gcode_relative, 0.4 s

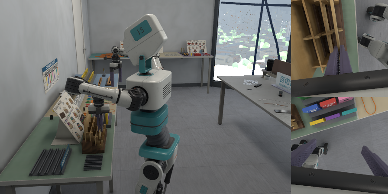R 450 -370 322, 0 0 -100, 0 -100 0, 128. L 349 91 134, 0 0 -100, -91 -42 0, 4. Base. Camera -471 1466 864, 33 -89 -31, -94 -34 0

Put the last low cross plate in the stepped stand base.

T2 G91 G1 X-0.4 Y-0.3 Z-6.3 A0.0 B0.0 C0.0 S0.0
